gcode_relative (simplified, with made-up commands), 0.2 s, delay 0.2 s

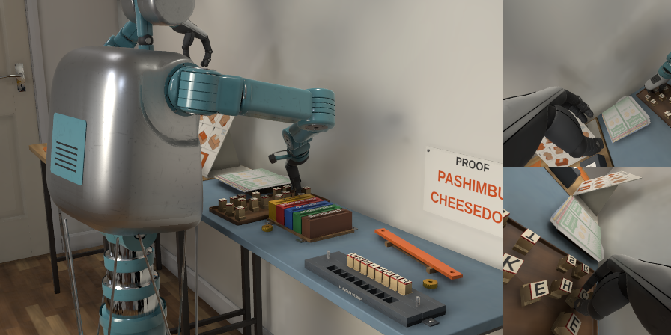R 580 -16 39, 15 -9 -98, 53 85 0, 6, tips 15 30 124, 16 59 125, 7 43 73. L 412 250 429, 0 0 -100, -100 0 0, 39, tips 15 -19 124, 24 -74 125, 6 -74 125. Base. Camera -729 -1403 589, 61 75 -24, 77 -64 -3

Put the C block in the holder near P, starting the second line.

T1 G91 G1 X0.2 Y0.1 Z10.7 A0.0 B0.0 C0.0 S0.0
T1 M100 (middle) 0.0 0.1 -2.6
